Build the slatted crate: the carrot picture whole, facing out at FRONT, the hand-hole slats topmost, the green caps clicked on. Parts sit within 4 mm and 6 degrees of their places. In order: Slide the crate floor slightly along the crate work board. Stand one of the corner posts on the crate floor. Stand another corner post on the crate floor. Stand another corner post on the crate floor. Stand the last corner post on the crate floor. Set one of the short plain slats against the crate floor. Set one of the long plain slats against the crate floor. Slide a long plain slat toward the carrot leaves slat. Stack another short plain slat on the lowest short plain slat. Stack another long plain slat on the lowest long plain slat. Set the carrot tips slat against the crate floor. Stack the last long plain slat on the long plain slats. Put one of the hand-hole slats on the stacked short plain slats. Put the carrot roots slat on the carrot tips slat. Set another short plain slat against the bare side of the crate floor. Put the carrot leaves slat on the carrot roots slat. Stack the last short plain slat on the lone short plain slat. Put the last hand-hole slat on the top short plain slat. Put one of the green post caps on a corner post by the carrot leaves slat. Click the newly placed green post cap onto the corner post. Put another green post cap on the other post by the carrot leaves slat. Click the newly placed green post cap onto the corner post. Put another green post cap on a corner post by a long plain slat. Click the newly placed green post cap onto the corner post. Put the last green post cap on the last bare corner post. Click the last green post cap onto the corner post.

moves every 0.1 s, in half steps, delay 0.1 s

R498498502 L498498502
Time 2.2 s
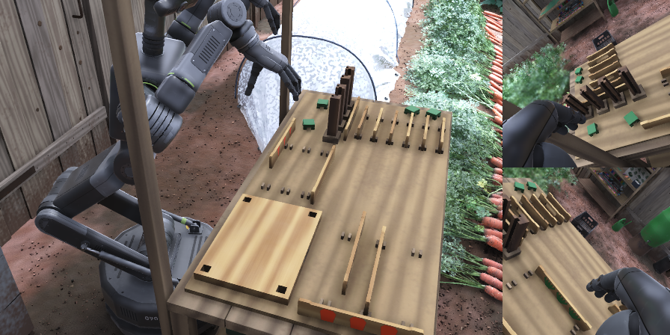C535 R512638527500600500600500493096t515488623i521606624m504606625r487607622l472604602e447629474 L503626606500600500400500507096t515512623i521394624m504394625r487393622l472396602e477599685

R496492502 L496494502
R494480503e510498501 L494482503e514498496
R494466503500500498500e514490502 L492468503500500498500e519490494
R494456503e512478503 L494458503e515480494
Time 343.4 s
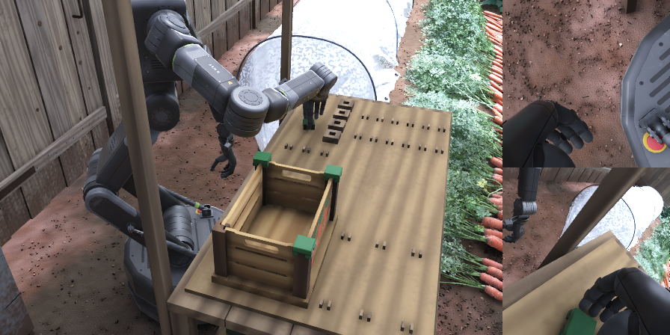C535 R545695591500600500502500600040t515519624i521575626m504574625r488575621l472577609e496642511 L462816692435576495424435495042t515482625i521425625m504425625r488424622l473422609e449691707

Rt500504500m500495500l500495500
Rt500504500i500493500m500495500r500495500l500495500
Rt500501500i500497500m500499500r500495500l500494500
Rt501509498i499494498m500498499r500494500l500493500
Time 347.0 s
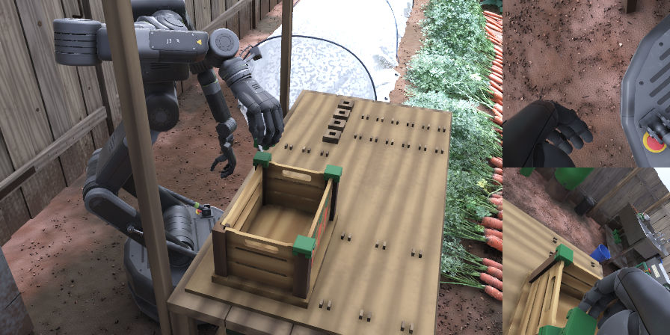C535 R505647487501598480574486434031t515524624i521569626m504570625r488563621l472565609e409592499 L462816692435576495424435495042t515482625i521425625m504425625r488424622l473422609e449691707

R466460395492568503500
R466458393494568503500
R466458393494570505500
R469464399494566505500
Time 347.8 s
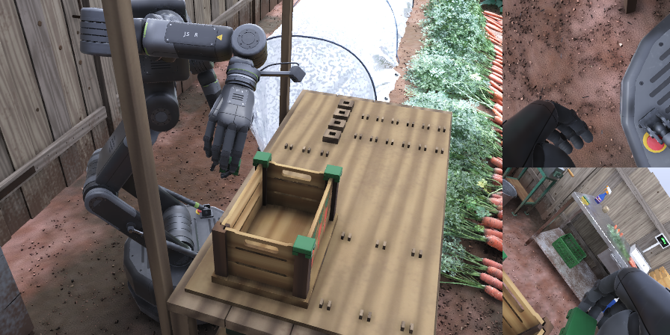C535 R488632442478596484486481403031t515524624i521569626m504570625r488563621l472565609e426587495 L462816692435576495424435495042t515482625i521425625m504425625r488424622l473422609e449691707

R492572465498524504500
R496582482498512502500
R499576494498504502500
R500558502500502500500
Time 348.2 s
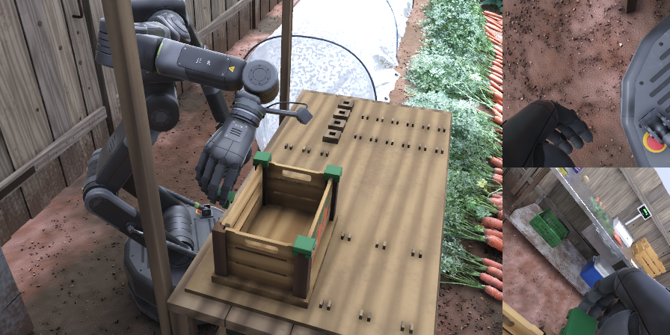C535 R485646433473596488468480407031t515524624i521569626m504570625r488563621l472565609e433592492 L462816692435576495424435495042t515482625i521425625m504425625r488424622l473422609e449691707

R502538504
R502516504
R502504502
hold
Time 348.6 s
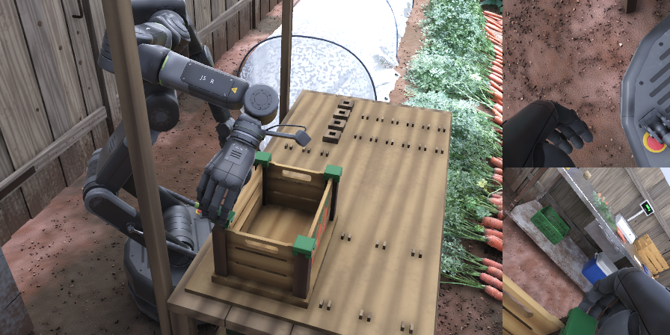C535 R485656433473596489467480408031t515524624i521569626m504570625r488563621l472565609e435594491 L462816692435576495424435495042t515482625i521425625m504425625r488424622l473422609e449691707

hold
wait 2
R503496506
R505496506
hold
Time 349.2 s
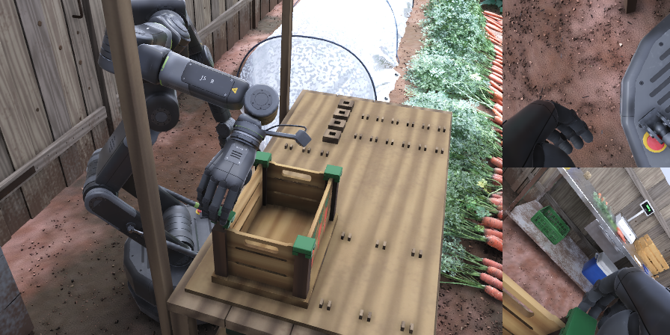C535 R485656433473596489468480408031t515524624i521569626m504570625r488563621l472565609e435594491 L462816692435576495424435495042t515482625i521425625m504425625r488424622l473422609e449691707

hold
hold
R502504502498502502500
R502510500
R502510500498502500500
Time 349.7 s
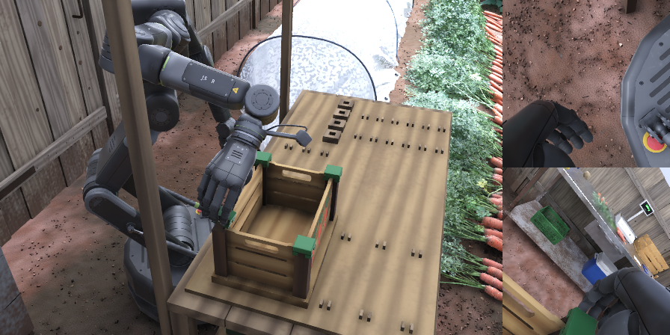C535 R486656433473595488467479408031t515524624i521569626m504570625r488563621l472565609e436595491 L462816692435576495424435495042t515482625i521425625m504425625r488424622l473422609e449691707

R500504500
R496500500
R492498499
R492498499502500498500
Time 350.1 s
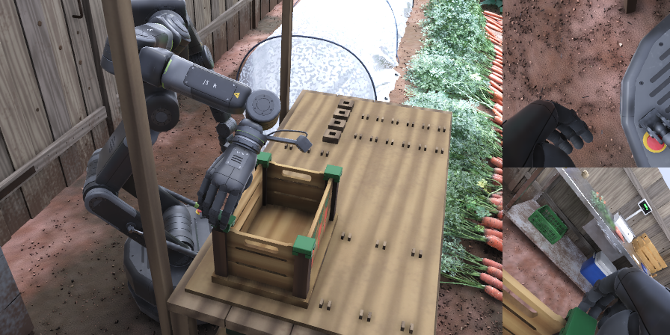C535 R485658433472595488466479408031t515524624i521569626m504570625r488563621l472565609e436595490 L462816692435576495424435495042t515482625i521425625m504425625r488424622l473422609e449691707

R492498499504500496500
R494500499505500489500
R494500499508500483500
R496500498509500477500
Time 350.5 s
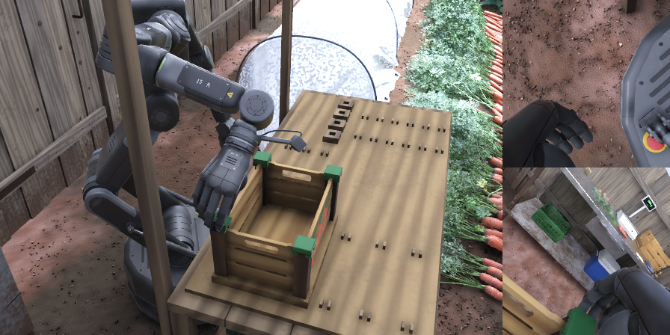C535 R483658432476597490466482408031t515524624i521569626m504570625r488563621l472565609e433594491 L462816692435576495424435495042t515482625i521425625m504425625r488424622l473422609e449691707

R496500500509500477500
R498502500509500477500
R500502502510500481500
R502502502507500489500
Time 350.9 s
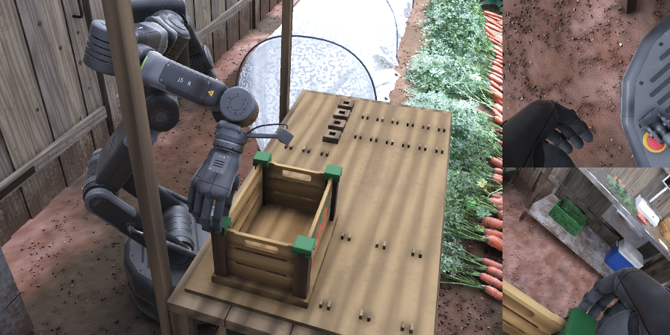C535 R483659432494600497464495407031t515524624i521569626m504570625r488563621l472565609e426594492 L462816692435576495424435495042t515482625i521425625m504425625r488424622l473422609e449691707

R502502502502500496500
R502502504
hold
hold
